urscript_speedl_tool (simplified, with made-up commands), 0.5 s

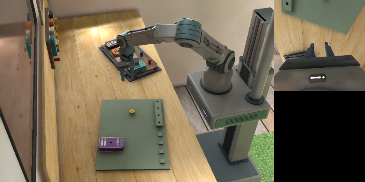R -58 1067 1315, 0 100 -1, -92 -1 -39, 37. Base. Camera 1174, -1 66 75, 100 1 0

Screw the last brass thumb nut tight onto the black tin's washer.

speedl(in_tool([0.219, 0.072, 0.014, 0.02, -0.01, -1.09]), a=5)
rq_move(170)
set_base([0.000, 0.000, 0.000])
